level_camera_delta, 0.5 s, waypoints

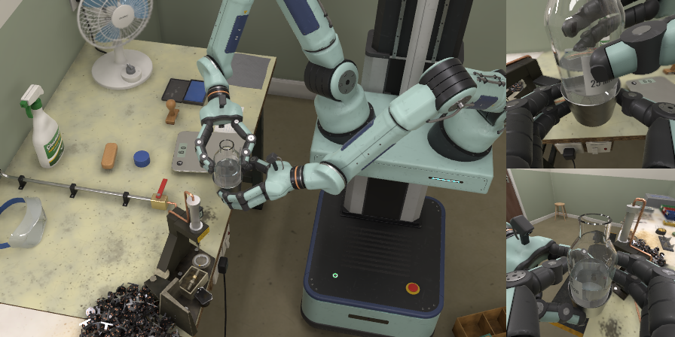R -76 1249 1183, 14 34 -93, -99 0 -15, 61, tips 0 -41 176, 15 42 177, -15 44 177. L -69 1325 1174, -92 34 19, 20 0 98, 65, tips 0 46 176, 15 -43 178, -15 -39 178. Camera 1476, -1 73 68, 100 1 0

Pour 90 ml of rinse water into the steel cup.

R501477499500500500485t500536488i500469492m500470493 L501500500500500500485t500463489i500531493m500530492
